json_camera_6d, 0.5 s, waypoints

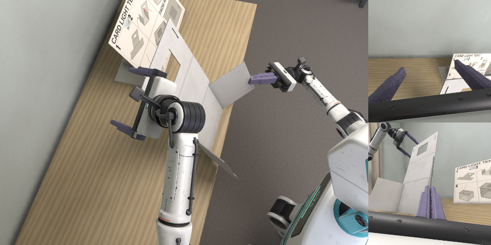R 248 -158 1295, -89 14 -44, -40 -70 59, 2. L -147 -64 880, -58 -21 79, 33 -94 -1, 128. Base. Camera 1223, -4 -40 -91
{"right": {"position": [0.248, -0.158, 1.295], "rotation": [0.226, -0.698, -0.680, -0.399, -0.703, 0.589], "gripper": 0.002}, "left": {"position": [-0.147, -0.064, 0.880], "rotation": [-0.744, -0.252, -0.619, 0.327, -0.945, -0.008], "gripper": 0.128}, "base": [0.000, 0.000, 0.000]}

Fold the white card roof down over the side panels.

{"right": {"position": [0.214, -0.169, 1.290], "rotation": [0.066, -0.734, -0.676, -0.330, -0.656, 0.679], "gripper": 0.000}, "left": {"position": [-0.096, -0.044, 0.893], "rotation": [-0.756, -0.269, -0.597, 0.344, -0.939, -0.014], "gripper": 0.128}, "base": [0.000, 0.000, 0.000]}
